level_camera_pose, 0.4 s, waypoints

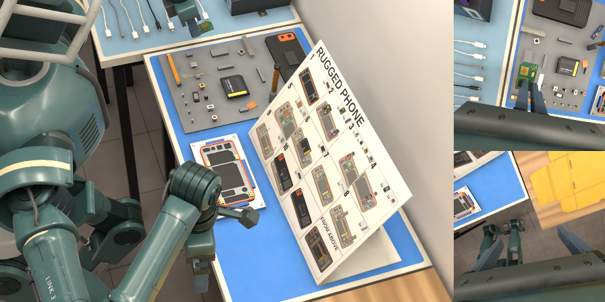R -24 1106 624, 0 100 0, 14 0 -99, 110. L -48 1247 1326, 26 96 4, 28 -3 -96, 7. Base. Camera 1360, 2 79 61, 100 -2 0
R494777406500600500514500401110 L488812581526596504528497404007 B500500500

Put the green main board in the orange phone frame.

L493816545517598503529498404005
